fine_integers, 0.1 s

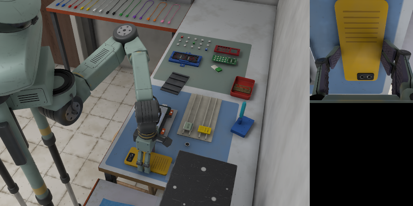R 498 -124 16, 0 0 -100, -51 -86 0, 79. Base. Camera 399 -782 926, 14 71 -69, 98 -19 -1
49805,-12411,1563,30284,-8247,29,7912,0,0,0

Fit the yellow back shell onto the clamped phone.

49805,-12410,1809,30279,-8252,32,6789,1,0,0
